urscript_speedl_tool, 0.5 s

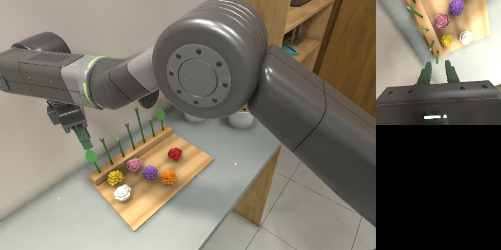R -286 378 424, 1 100 0, 45 0 -89, 30. Camera 541, -4 63 77, 100 6 0

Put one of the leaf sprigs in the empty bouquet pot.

speedl(in_tool([-0.005, -0.001, 0.015, 0.00, 0.00, 0.00]), a=5)
rq_move(185)
